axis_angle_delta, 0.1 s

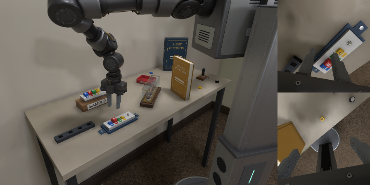R 379 -78 283, 0 0 -100, 0 -100 0, 110. L 188 507 81, -2 6 -100, -57 -82 -3, 35. Camera -578 568 541, 86 -20 -46, -23 -97 0

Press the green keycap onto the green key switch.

right position: 0.0 0.0 0.0; rotation: 0.39 0.19 -0.90 0.1
left position: 4.1 -0.5 0.1; rotation: 0.01 -0.05 1.00 22.0
